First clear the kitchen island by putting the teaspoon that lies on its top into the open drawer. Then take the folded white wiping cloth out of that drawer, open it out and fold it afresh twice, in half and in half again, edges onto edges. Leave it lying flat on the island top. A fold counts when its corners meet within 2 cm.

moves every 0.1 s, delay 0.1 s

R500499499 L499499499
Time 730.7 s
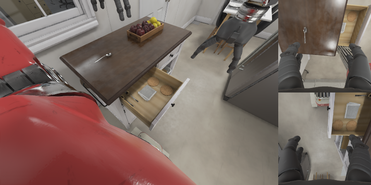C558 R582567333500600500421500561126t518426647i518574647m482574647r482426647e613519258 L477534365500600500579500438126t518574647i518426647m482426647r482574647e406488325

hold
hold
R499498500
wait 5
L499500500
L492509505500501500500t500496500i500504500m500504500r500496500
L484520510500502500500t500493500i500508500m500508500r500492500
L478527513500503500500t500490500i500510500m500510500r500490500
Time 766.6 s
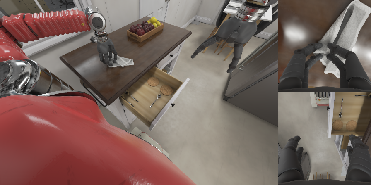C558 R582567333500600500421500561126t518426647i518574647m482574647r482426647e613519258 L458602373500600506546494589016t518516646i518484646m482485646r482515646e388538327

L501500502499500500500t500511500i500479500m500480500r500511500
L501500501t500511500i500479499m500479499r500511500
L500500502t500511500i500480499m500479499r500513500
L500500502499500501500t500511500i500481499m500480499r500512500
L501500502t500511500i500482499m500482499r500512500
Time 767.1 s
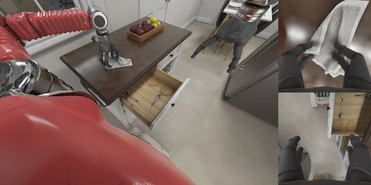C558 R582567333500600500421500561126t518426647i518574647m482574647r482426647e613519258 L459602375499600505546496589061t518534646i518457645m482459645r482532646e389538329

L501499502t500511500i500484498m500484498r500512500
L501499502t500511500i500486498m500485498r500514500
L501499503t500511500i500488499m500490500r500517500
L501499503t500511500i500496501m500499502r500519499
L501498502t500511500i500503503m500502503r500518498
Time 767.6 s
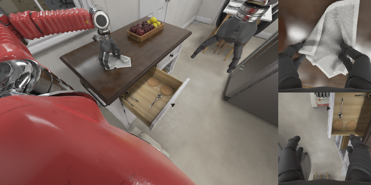C558 R582567333500600500421500561126t518426647i518574647m482574647r482426647e613519258 L460602376498600504546497589102t518551647i518433643m482435643r482552647e391538330

L501498502t500511500i500503503m500500502r500509499
L501499502499500500500t500510500i500498502m500495501r500505500
L502499502t501509500i500495501m500493501r500504501
L501499503500500500500i500496501m500494501
L501499503m500498501
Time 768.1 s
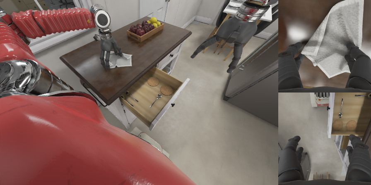C558 R582567333500600500421500561126t518426647i518574647m482574647r482426647e613519258 L461602378498600503546498589122t518569647i518431646m482431646r482570646e392538332

L501499502
L501498502
L501498502m500501500
L501499502
L501499502
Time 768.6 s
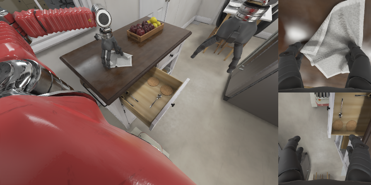C558 R582567333500600500421500561126t518426647i518574647m482574647r482426647e613519258 L461602379498600503546498589126t519571647i518429647m482428647r482571646e393538333

L501499502
L501499502
L501499502
L501499502
L501498502
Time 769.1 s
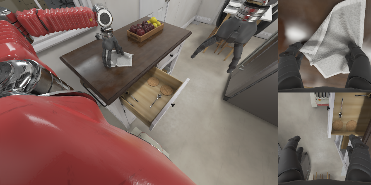C558 R582567333500600500421500561126t518426647i518574647m482574647r482426647e613519258 L462602381498600503546498589126t519571647i518429647m482429647r482571646e394537334

L501498502
L501499502
L501499502
L501499502
L501499502
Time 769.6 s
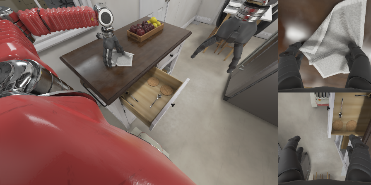C558 R582567333500600500421500561126t518426647i518574647m482574647r482426647e613519258 L463602382498600503546498589126t519571647i518429647m482429647r482571646e396537335

L501499502499500500500
L501498503
L501498503
L501499502
L501499502e503497503
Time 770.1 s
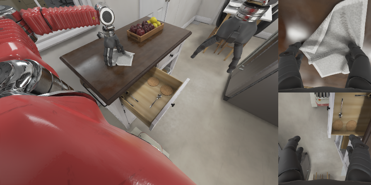C558 R582567333500600500421500561126t518426647i518574647m482574647r482426647e613519258 L464602384498600502546499589126t519571647i518429647m482429647r482571646e397537336

L501498502e503497504
L501498502e503498503
L501499502e502500502
L501497502e501499502
L500489501
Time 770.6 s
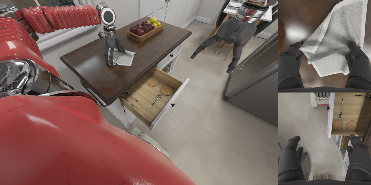C558 R582567333500600500421500561126t518426647i518574647m482574647r482426647e613520258 L465602385498600502546499589126t519571647i518429647m482429647r482571646e398536337

L499478500500501500500t500498500i500502500m500502500r500498500
L496470500500504500500t500495500i500505500m500505500r500494500
L494464501500509500500t500492500i500508500m500508500r500491500
L490458502499513500500t500490500i500509500m500510500r500490500
L488452503499517500500t500491500i500510500m500510500r500490500
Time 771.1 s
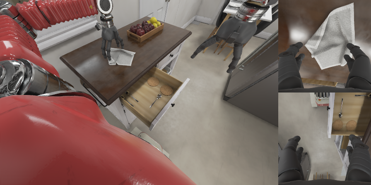C558 R582567333500600500421500561126t518426647i518574647m482574647r482426647e613520258 L463590386499600502552499585116t519566647i518434647m482434647r482565647e398535337

L487451503499518500500t500494500i500510500m500510500r500490500
L488454502498516500500t500495500i500511500m500511500r500489500
L490463502499513499500t500495500i500511500m500511500r500489500
L493473502500510500500t500493500i500511500m500511500r500489500
L496485501500505500500t500492500i500511500m500511500r500489500
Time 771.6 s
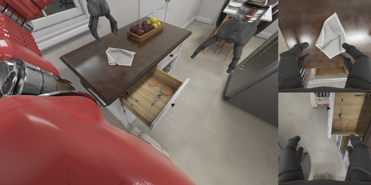C558 R582567333500600500421500561126t518426647i518574647m482574647r482426647e613520258 L457566388500600501575499566088t519554647i518450647m482451647r482549647e398532337

Lt500492500i500505500m500505500r500495500
Lt500492500i500505500m500505500r500496500
L499499499t500492500
Lt500497500i500511499m500511499r500489499
Lt500484497i500528494m500528494r500472494
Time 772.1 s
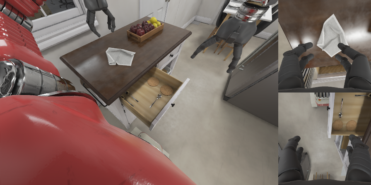C558 R582567333500600500421500561126t518426647i518574647m482574647r482426647e613520258 L456562388500600500578499562065t519541647i518461647m482461647r482539647e398531337

L503504499500503501500t500498500i500501500m500501500r500499500
L509514498499507501500t500498500i500496501m500496501r500504501
L513522498499511501500t500499501i500494502m500494502r500506502
L514524498500512502500t500495500i500504501m500504501r500496501
L515524498500512502500t500495500i500505500m500505500r500496500e506499504
